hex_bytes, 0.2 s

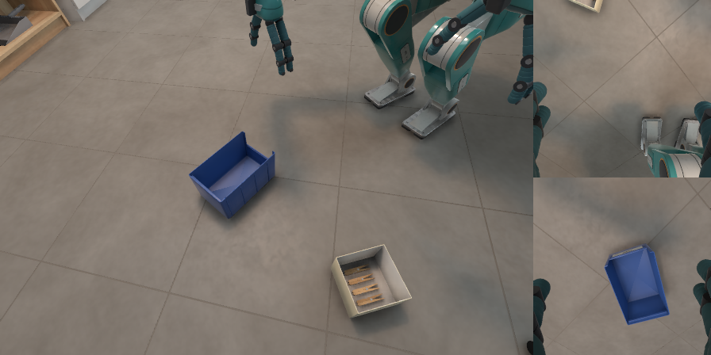R -18 367 618, 0 100 0, 53 0 -85, 126, tips 0 -75 146, 12 74 147, -12 74 147. L 314 267 375, 0 100 0, -54 0 84, 126, tips 0 75 145, 12 -74 147, -12 -74 147. Camera 763, -5 83 56, 100 6 0

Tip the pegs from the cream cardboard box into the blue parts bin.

7FF7FE85A80080080100080080080080080080080080080080080185A800800801000800800800800800800800800800
